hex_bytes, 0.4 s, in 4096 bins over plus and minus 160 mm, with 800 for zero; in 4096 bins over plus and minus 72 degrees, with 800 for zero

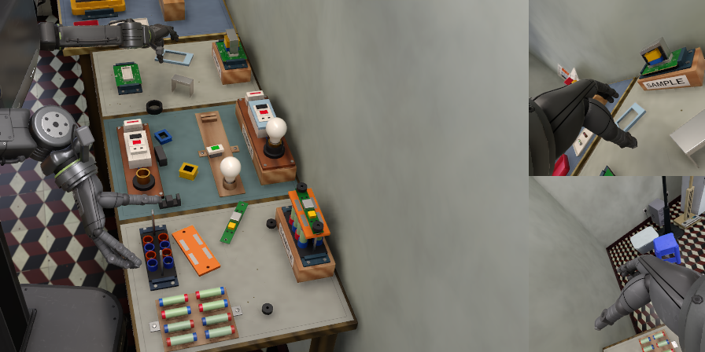R -130 809 672, 92 39 -2, -20 44 -88, 81, tips 13 -10 103, 18 89 104, 3 90 105, -11 90 102, -24 88 86. L -212 1233 1734, 20 93 30, -39 36 -85, 74, tips 13 4 105, 20 -83 105, 5 -82 106, -8 -34 55, -18 -33 50. Base. Camera 1339, 5 71 70, 100 -6 0

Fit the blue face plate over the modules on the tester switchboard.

7FF7FC8028008008000008008008008008008008008008008008008008008008006D860CAB37937C16E6135800800800800800800800800800800800800800800800800800800
